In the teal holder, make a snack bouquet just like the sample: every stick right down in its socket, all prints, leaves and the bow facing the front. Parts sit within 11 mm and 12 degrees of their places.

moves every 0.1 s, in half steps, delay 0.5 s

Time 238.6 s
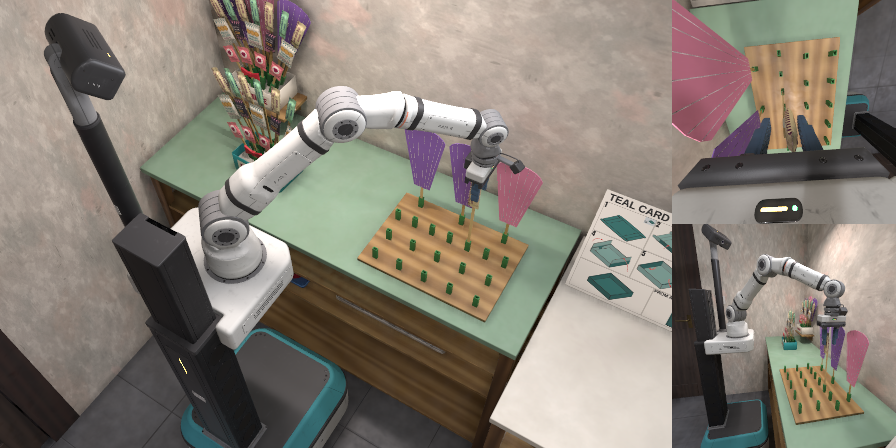C551 R574822538501600500444501417037e487732521

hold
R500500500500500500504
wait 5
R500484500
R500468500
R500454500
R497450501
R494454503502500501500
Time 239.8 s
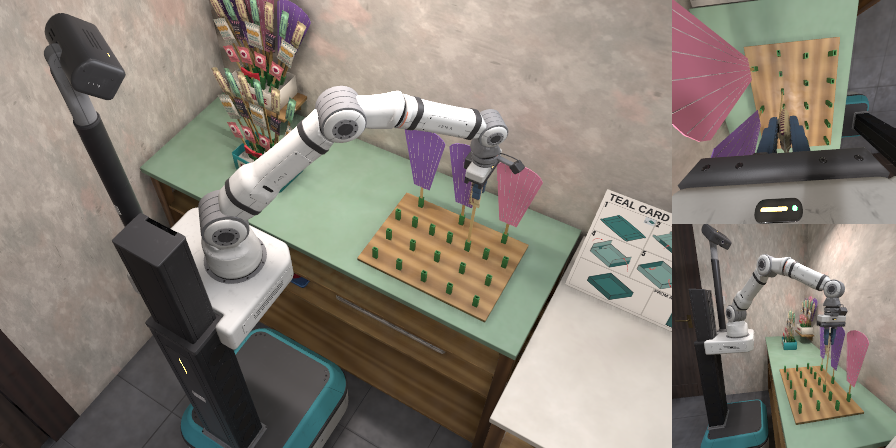C551 R574822538501600500444501417016e487732521

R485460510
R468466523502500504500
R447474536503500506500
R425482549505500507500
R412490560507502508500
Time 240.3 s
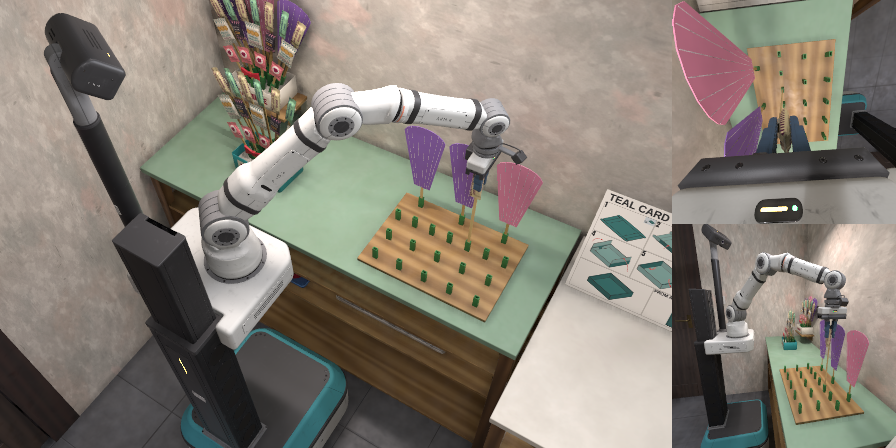C551 R573813538501600500444501417017e485730520

R404494565506502510500
R403496564506502510500
R404498565506502510500
R404498565508502509500
R404500565507502511500
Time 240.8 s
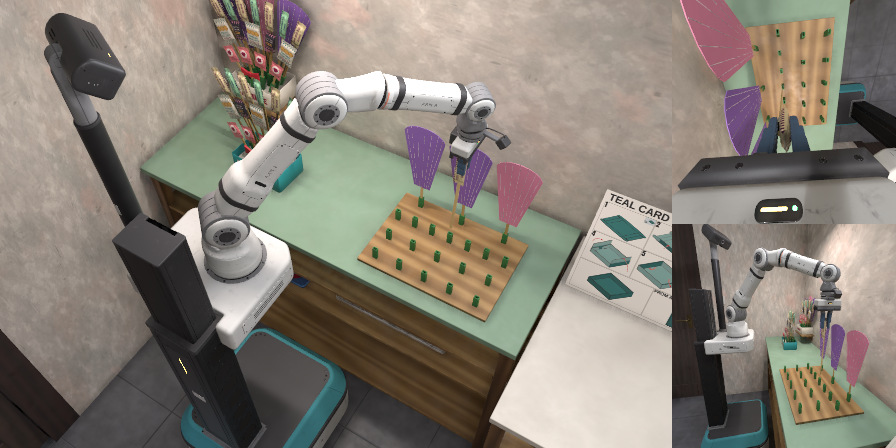C551 R560806547496600504444501417016e477723522

R404500565507502511500
R404500565506502510500
R403498564507502508500
R402498565508502509500
R404498565508502509500
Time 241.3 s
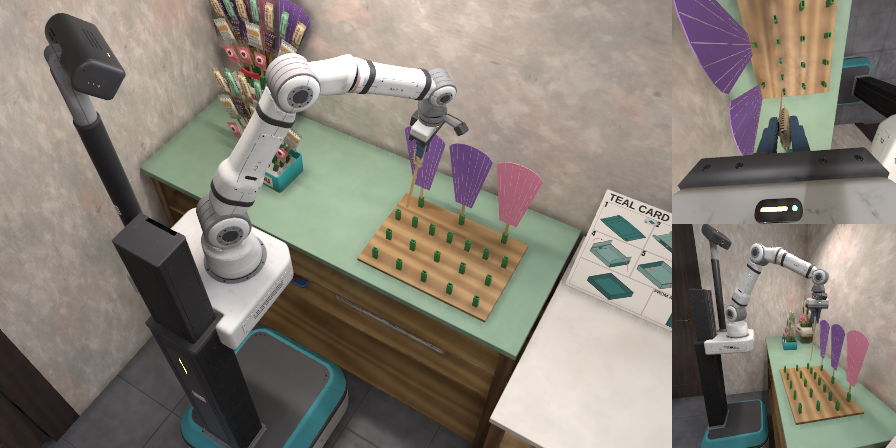C551 R535805564489599509442501418016e463714525

R406500566507500511500
R406500566508500509500
R404500565508502509500
R403498564507502508500
R404500565507502508500
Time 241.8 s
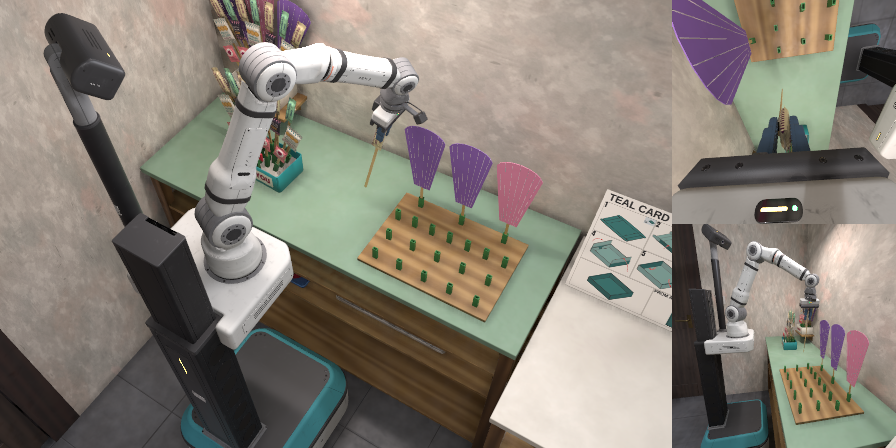C551 R510805581481597515441501419016e451708528

R406502566507502508500
R414506561507502508500
R422510554505502507500
R442510540
R462510526502500504500
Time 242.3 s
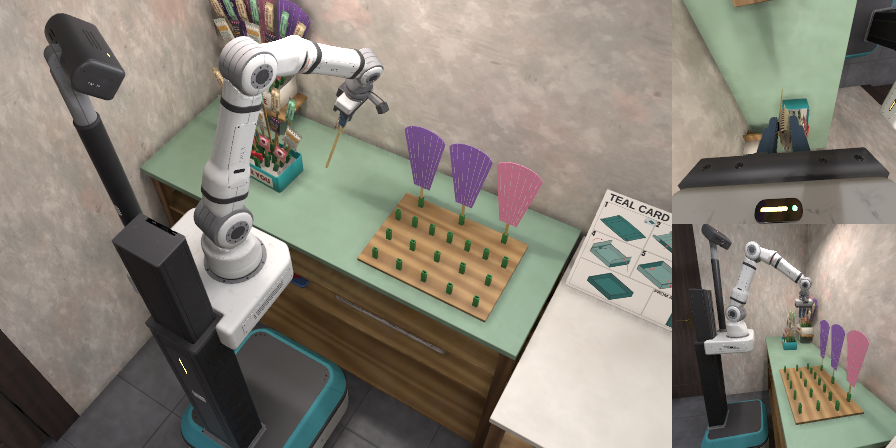C551 R485805597474594521440501420016e441705530

R481506512
R495502504
hold
hold
hold
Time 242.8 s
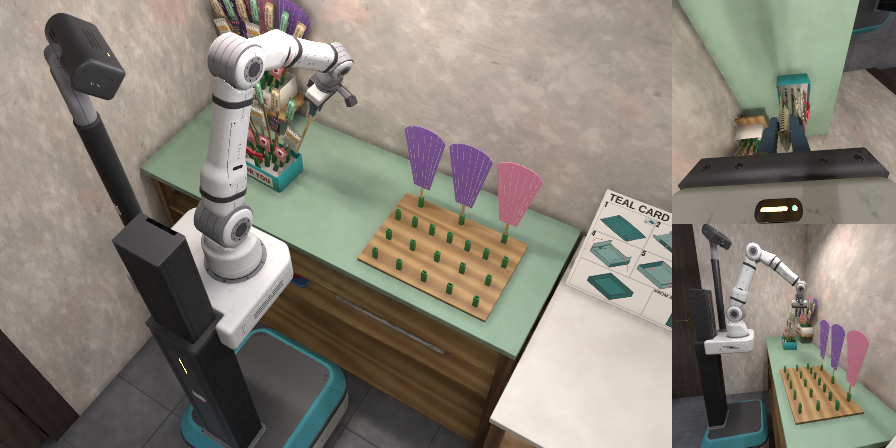C551 R465807611469592525439500421016e435704534

R498500496
R494500494
R492500493
R492500493
R492502493
R492502493
R494504499
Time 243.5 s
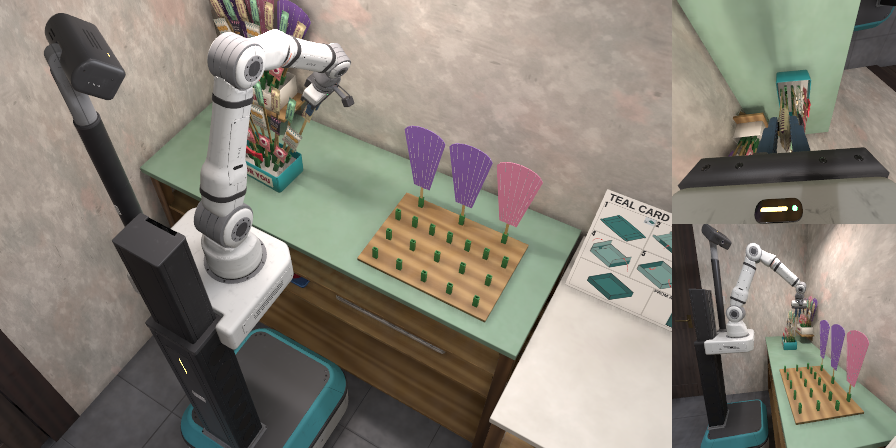C551 R464808612468591525439500421016e434704534

R496506502
R496510502
R496512502
R495510501
R495510504
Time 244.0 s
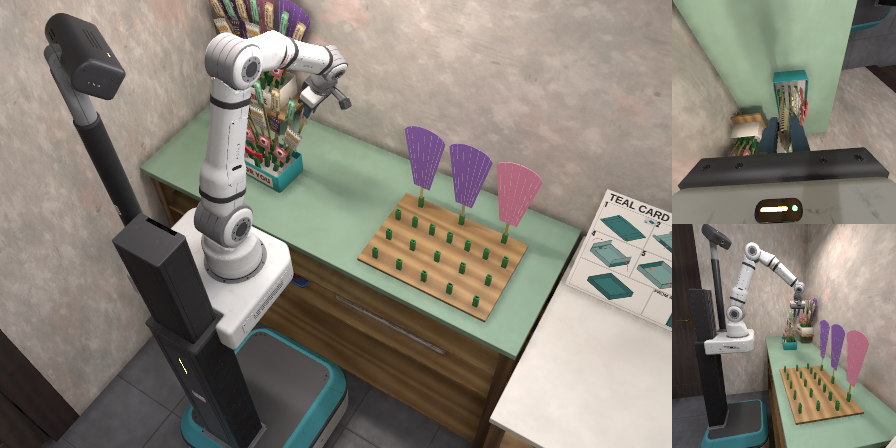C551 R462809610468591525439500421016e433704533

R496510502
R496512502
R496510502
R496510502
R496510502
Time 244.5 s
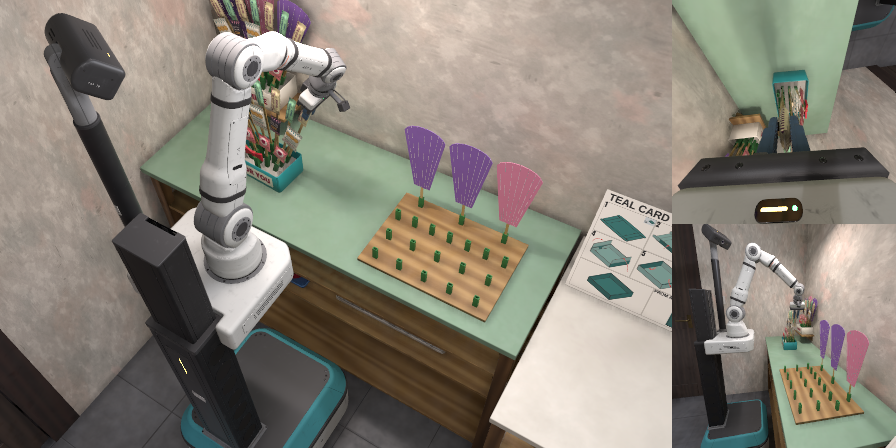C551 R461811610468591525439500421016e434704534

R496510502
R496510502
R496510502
R496510502
R496510502
